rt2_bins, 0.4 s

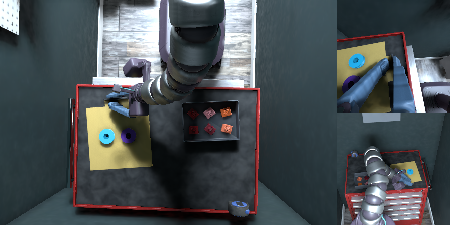R 530 -307 21, 5 -71 -71, -100 -8 1, 16. Camera 584 -50 1039, -1 -5 -100, -2 100 -5

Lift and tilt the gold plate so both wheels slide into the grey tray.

0 127 129 128 128 128 128 220
